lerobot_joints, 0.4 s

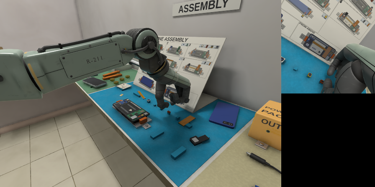R joints -11 6 91 0 -61 1, 616 124 33, 0 0 -100, 98 18 0, 2, tips 22 42 129, 24 72 131, 8 53 89, -13 48 80. Torso joints 782. Camera 374 -263 301, 29 86 -43, 94 -34 -4
{"j1.pos": -11.2, "j2.pos": 6.4, "j3.pos": 91.3, "j4.pos": -0.4, "j5.pos": -60.6, "j6.pos": 0.6, "grip.pos": 2, "thumb_x.pos": 22.3, "thumb_y.pos": 41.5, "thumb_z.pos": 129.0, "index_x.pos": 24.0, "index_y.pos": 71.9, "index_z.pos": 130.9, "middle_x.pos": 8.2, "middle_y.pos": 52.9, "middle_z.pos": 89.3, "ring_x.pos": -13.3, "ring_y.pos": 48.1, "ring_z.pos": 79.7, "t1.pos": 781.7}

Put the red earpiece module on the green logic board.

{"j1.pos": -11.2, "j2.pos": 6.4, "j3.pos": 88.3, "j4.pos": -0.4, "j5.pos": -57.7, "j6.pos": 0.7, "grip.pos": 2, "thumb_x.pos": 22.3, "thumb_y.pos": 41.3, "thumb_z.pos": 128.6, "index_x.pos": 24.6, "index_y.pos": 71.6, "index_z.pos": 130.4, "middle_x.pos": 8.2, "middle_y.pos": 53.0, "middle_z.pos": 89.5, "ring_x.pos": -13.3, "ring_y.pos": 48.2, "ring_z.pos": 79.2, "t1.pos": 781.7}
